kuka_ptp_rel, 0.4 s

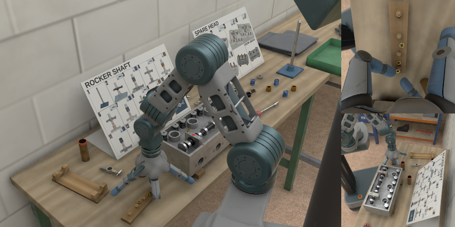R joints 101 -82 28 126 0 26 47, 324 -264 16, 0 1 -100, 40 -92 0, 19, tips 0 -19 127, 124 0 138, 0 19 127, -124 0 138. Torso joints 594. Base. Camera 72 556 908, 19 -80 -57, -98 -22 -1

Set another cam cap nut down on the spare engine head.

PTP_REL {A1 -0.42, A2 0.44, A3 2.74, A4 -0.10, A5 0.02, A6 -2.64, A7 -0.06}
GRIP(19.3)
